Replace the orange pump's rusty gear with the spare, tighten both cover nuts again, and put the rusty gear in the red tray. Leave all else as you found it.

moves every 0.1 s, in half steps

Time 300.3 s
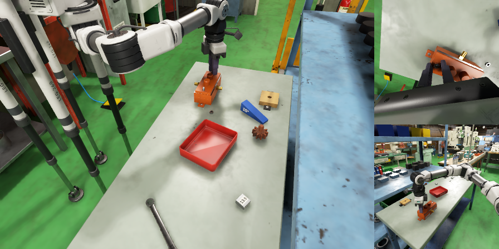C543 R526620454500600500538500407022e462565390

R500500500500390502500
R500500500502390501500
R500500500502388500500
R500500498500388500500
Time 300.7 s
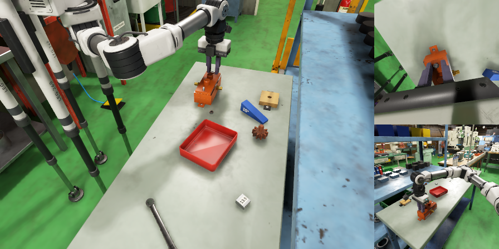C543 R526620454500600500594500465022e462569389

R500500500500390500500
R500500500500390502500
R500500500500388502500
R500500500500388500500
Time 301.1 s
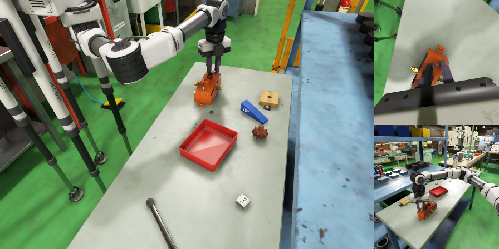C543 R526620454500600500589500545022e463572389

R500500500500388500500
R500500500500388500500
R500500500500390502500e504520501
R500500500500390502500e505510503
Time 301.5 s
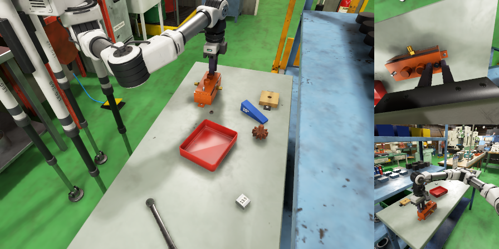C543 R526620454500600500528500596022e463575389

R500500500500388502500e498482500
R500500500500388500500
R500500500500396500500
R500502500500408500500
